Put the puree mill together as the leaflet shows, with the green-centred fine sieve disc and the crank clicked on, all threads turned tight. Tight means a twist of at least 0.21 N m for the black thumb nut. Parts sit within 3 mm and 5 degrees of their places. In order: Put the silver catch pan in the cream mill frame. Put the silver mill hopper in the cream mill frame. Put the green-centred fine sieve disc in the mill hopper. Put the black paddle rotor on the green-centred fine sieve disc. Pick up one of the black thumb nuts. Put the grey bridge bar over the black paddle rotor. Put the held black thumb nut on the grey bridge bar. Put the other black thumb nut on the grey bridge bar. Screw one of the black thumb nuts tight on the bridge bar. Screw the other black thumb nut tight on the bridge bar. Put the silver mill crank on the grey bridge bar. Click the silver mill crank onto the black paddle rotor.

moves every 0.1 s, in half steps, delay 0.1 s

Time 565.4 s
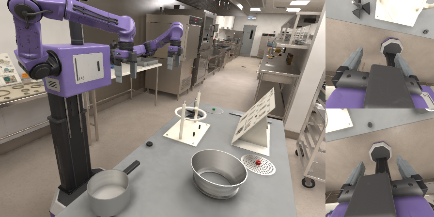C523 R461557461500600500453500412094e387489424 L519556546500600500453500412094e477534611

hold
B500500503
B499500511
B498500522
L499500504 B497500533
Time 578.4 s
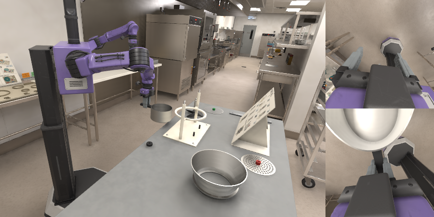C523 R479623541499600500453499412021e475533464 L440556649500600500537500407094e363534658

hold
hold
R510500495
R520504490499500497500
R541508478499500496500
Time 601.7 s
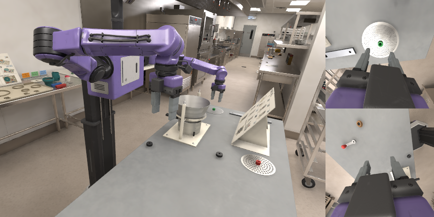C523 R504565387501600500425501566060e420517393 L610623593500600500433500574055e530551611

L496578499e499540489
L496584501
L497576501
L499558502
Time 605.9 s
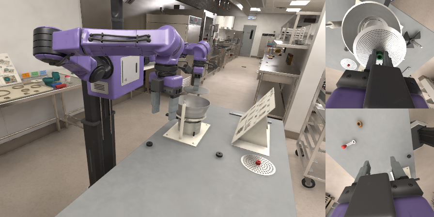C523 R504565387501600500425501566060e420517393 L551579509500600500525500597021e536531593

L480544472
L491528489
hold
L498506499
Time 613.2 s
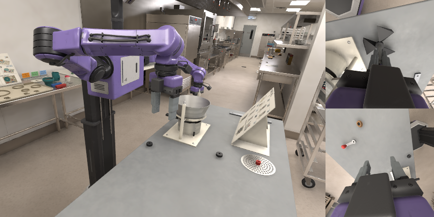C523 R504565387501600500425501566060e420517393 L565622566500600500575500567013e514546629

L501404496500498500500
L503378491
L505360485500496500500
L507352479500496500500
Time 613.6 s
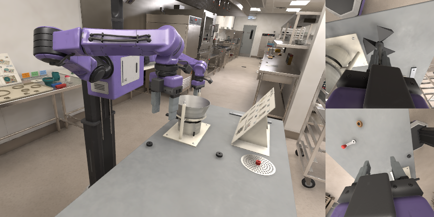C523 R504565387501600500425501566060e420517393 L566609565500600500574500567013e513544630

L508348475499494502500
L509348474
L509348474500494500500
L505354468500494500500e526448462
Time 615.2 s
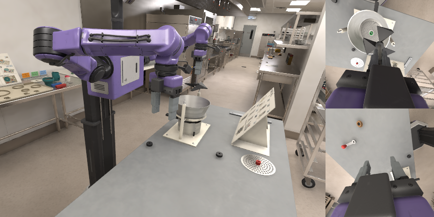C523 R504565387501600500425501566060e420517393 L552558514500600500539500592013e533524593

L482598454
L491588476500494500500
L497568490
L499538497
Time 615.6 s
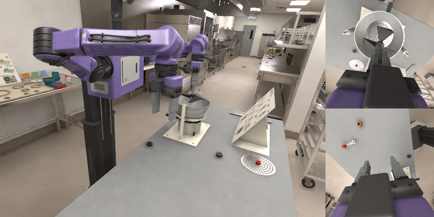C523 R504565387501600500425501566060e420517393 L548572504500600500531500595013e537531587

L500518500
hold
hold
hold
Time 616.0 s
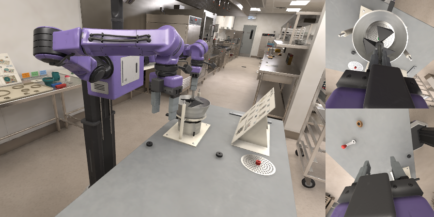C523 R504565387501600500425501566060e420517393 L548577504500600500531500595013e537534587

L497514501
L497530501
L497554501
L497566501
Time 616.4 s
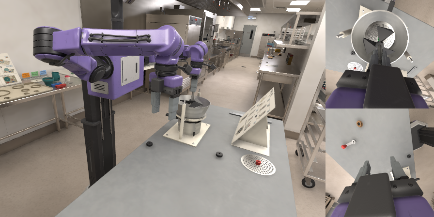C523 R504565387501600500425501566060e420517393 L547580504500600500531500595013e538535587

L497566501
L497554501
L497542501
L498534499
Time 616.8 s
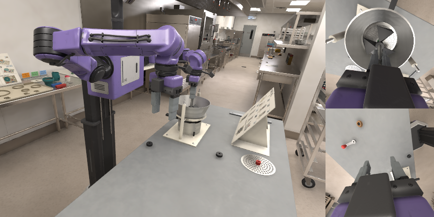C523 R505565387501600500425501566060e420517393 L547590504500600500531500595013e538540588

L500526500
L500520500
hold
hold
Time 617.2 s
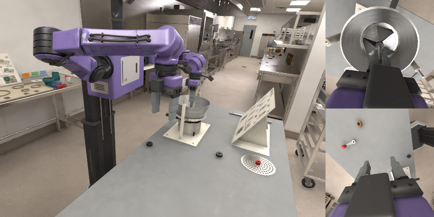C523 R504565387501600500425501566060e420517393 L547595504500600500531500595013e538542588

hold
L500504500500500500523
hold
hold
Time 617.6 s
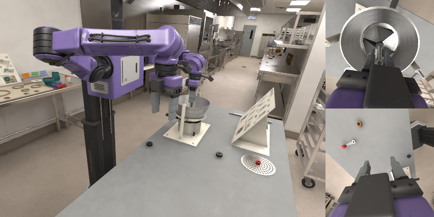C523 R504565387501600500425501566060e420517393 L547595504500600500531500595036e538543588

hold
L500492500
L499478502
L501454503
L502428507
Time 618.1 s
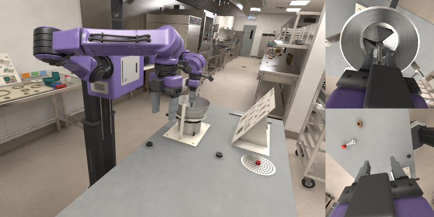C523 R504565387501600500425501566060e420517393 L547594504500600500531500595036e538542588

L507412522500500500524
L517408544
L532420574e480468559
L545440602
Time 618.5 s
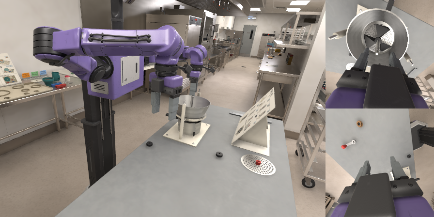C523 R504565387501600500425501566060e420517393 L548581507500600500531500595060e537536590

L557460623
L563470636500500500500
L561476642
L558476645
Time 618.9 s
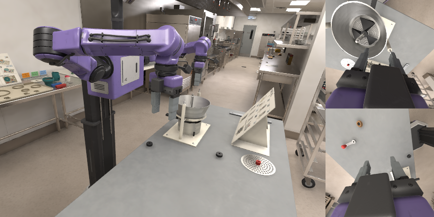C523 R504565387501600500425501566060e420517393 L557573525500600499531501595060e532533604

L553476647
L549476648
L544478642
L541480633
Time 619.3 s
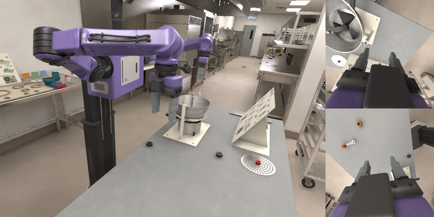C523 R504565387501600500425501566060e420517393 L566569549500600499531501595060e522533619

L534484609
L527488581
L518494553
L510496527
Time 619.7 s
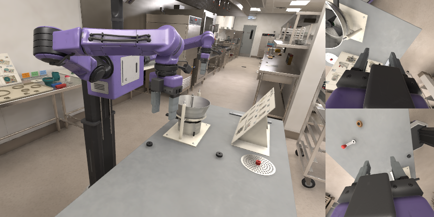C523 R504565387501600500425501566060e420517393 L572566568500600499531501595060e516534627

hold
hold
hold
hold
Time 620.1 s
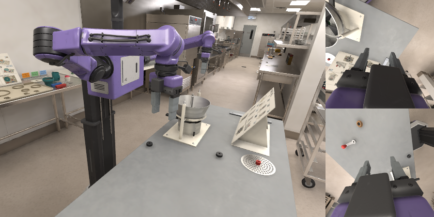C523 R504565387501600500425501566060e420517393 L573565571500600500531500595060e515534627

B504500499
B515500498
B530500495
B543500493
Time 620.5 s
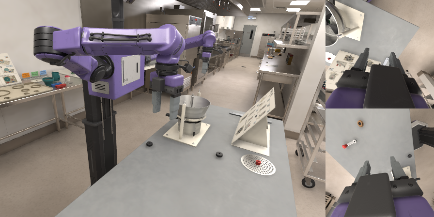C523 R506564386502600499425502566060e422517392 L576564570501600499531500595060e517534626

B552500492
B557500491
B556499490
B549499491
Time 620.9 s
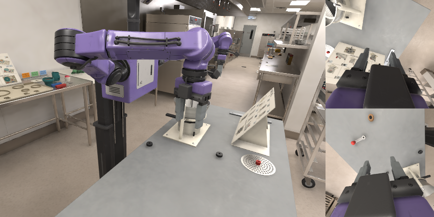C523 R526565374501600500427501568060e439517384 L600566557500600500534500594060e539534616

B538500495
B524500498
hold
hold
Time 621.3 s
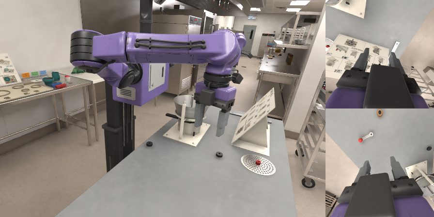C523 R537566367501600500428500569060e452517378 L614566549499600500535500594060e557534608

hold
hold
hold
hold
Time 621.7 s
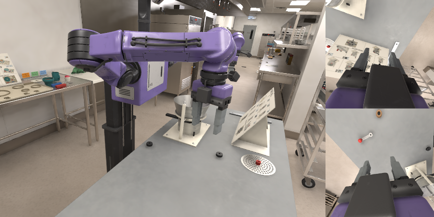C523 R535565368501600500428501570060e452517378 L612565549500600500535500594060e557534608

hold
hold
R502506511
R511518523500498500500
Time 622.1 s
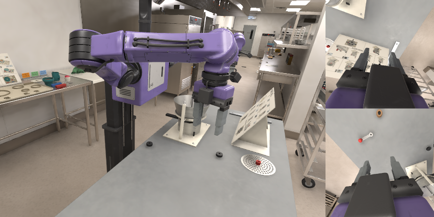C523 R535565368501600500428501570060e452517377 L612565549500600500535500594060e557534608

R527536545500494500500
R540552567500492500500
R552566590500490500500
R557578604500490500500
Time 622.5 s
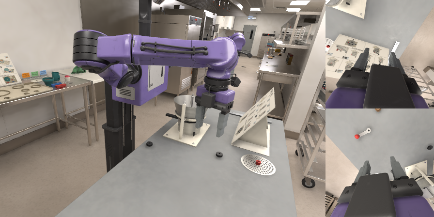C523 R540571375501600499426501567060e455517377 L613565549500600500535500594060e557534608

R560584614500488500500
R564586615503488499500
R564588615503488499500
R563588617503488499500
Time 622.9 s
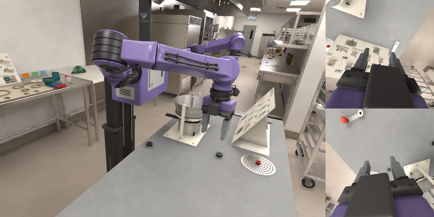C523 R550585393500600499422501562060e467517378 L613565549500600500535500594060e557534608

R563588617501488498500
R565588620501488498500
R565588618503488499500
R565588618503488499500
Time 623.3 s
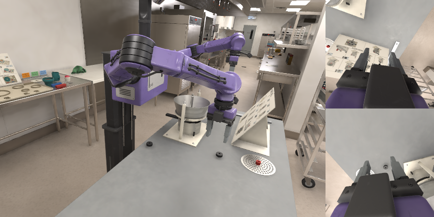C523 R561599412500600499418500557060e484519383 L613565549500600500535500594060e557534608

R565588618503488499500
R564588615501488498500
R560582609501488496500
R553572599501490498500
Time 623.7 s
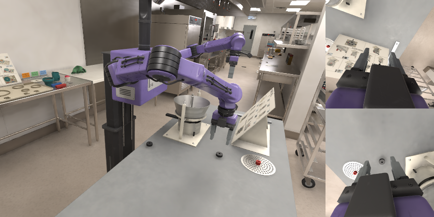C523 R571614431499600499414499551060e502525392 L613565549500600500535500594060e557534608

R542556576
R530538553501494498500
R517522529
hold
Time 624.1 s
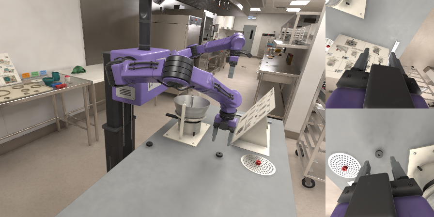C523 R578623443499600500412500548060e514532401 L613565549500600500535500594060e557534608

R501502503501500498500
R500500500
hold
hold
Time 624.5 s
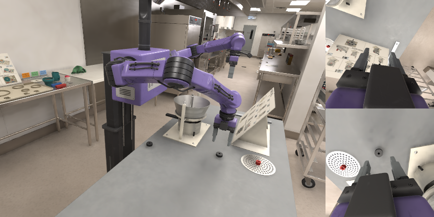C523 R578624444500600500412500547060e515533402 L613565549500600500535500594060e557534608

R501514498
R501532498
R501556496
R502572494
R501578496
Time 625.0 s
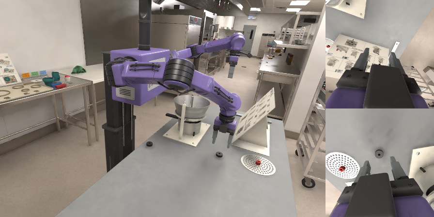C523 R579628444500600500412500547060e516535403 L613565549500600500535500594060e557534608

R501570498
R501552498
R500534500
R500518500
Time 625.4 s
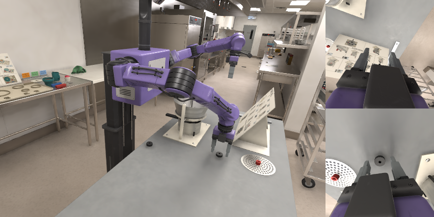C523 R579640443500600500412500547060e517543404 L613565549500600500535500594060e557534608

hold
hold
R500500500502500501460
R500500500502500501460
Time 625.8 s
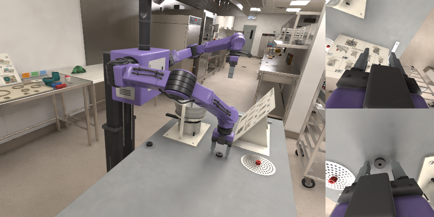C523 R579642444500600500412500547060e518544405 L613565549500600500535500594060e557534608

R501500498500500500460
R501500498500500500490
R500500500500500500490
R500500500500500500490
hold
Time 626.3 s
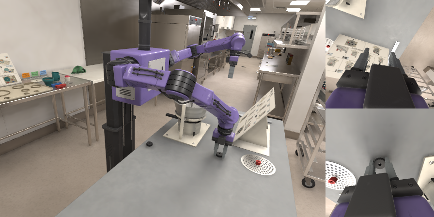C523 R579642443500600500412500547030e518544404 L613565549500600500535500594060e557534608

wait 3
R498484499 L505508504500488500496
R499466497 L512518508500472500500
R493438489500496500500 L524536517500444500500
R484416478500490500500 L536552525500420500500
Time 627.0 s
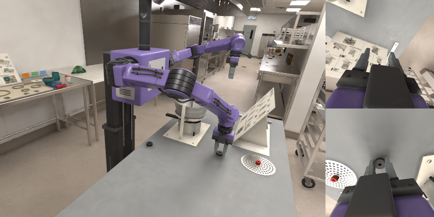C523 R579639443500600500412500547030e517543404 L614567550500600500527500596056e557534608

R469400454500482500500 L546566533500396500500
R456394432500474500500 L553576535500382500500
R443396413499466502500 L555582538501374498500
R435398401499462502500 L557582538501372498500
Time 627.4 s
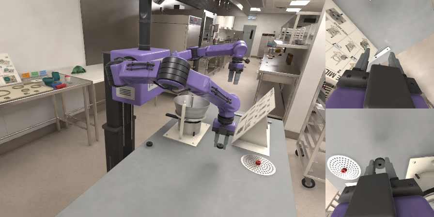C523 R574623435501600500407501537030e510533397 L621578555499600500469500595056e557537608

R430402396499458502500 L557582538501370498500
R428404395499458502500 L558582539500370500500
R430404396499458502500 L558584539500370500500
R431404394499458504500 L558584539501370498500
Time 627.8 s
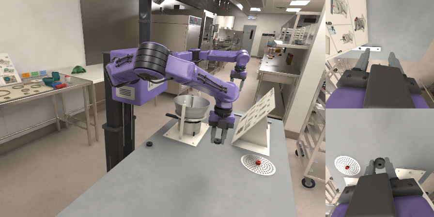C523 R563607418501600500401501515030e493523386 L631592562499600500413500549056e559541606

R431404394499458502500 L558584539501370498500e522532478
R429404393499458502500 L558584539501370498500e525534471
R429404393499458502500 L558584539501370498500e526536467
R429404393499458504500 L557584538501372498500e528538461
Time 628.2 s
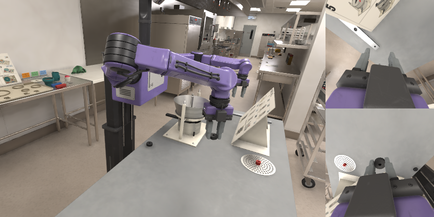C523 R552591401502600500400502491030e474518379 L640605568499600500403499477056e563545602

R429404393499456504500 L553580537501380498500e530538457
R430406396499458504500 L548574533501392498500
R435410401499460502500 L538560526501414498500
R438418409499464502500 L526542517501440498500
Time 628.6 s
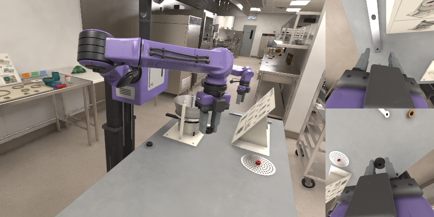C523 R540575384501600500405501468030e458517377 L649618574499600500438499422056e568551595

R451434426499472502500 L516524510501466498500
R465454448499480502500
R481474470499488502500
hold
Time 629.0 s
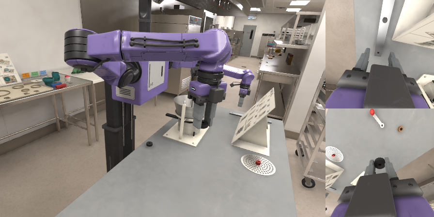C523 R533565372501600501411501453030e449517378 L651623576500600500455500411056e570554591

hold
hold
hold
L498514499
L498534499
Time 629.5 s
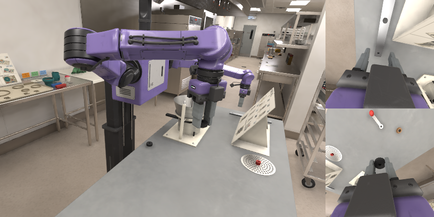C523 R532564371500600500412500452030e449516378 L652623576500600500455500411056e570554591

L498560499
L498578499
L498584499
L498578499
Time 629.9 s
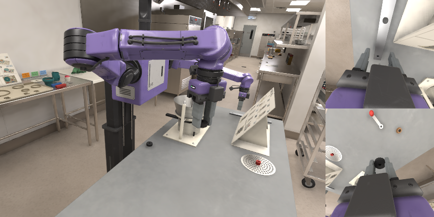C523 R532564371500600500412501452030e449517378 L651631576500600500455500411056e571557589

L498558499
L498538499
hold
L500508500
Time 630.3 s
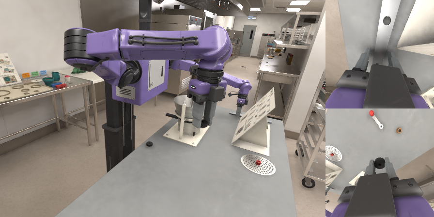C523 R532564371500600500412500452030e449517378 L651641575500600500455500411056e571562586

hold
L500500500500502500460
L500500500500502500460
L500500500500500500462
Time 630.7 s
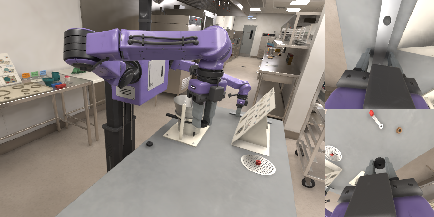C523 R532564371500600500412500452030e449517378 L651642575500600500455500411038e571563585

hold
hold
hold
L497488503
L494474504
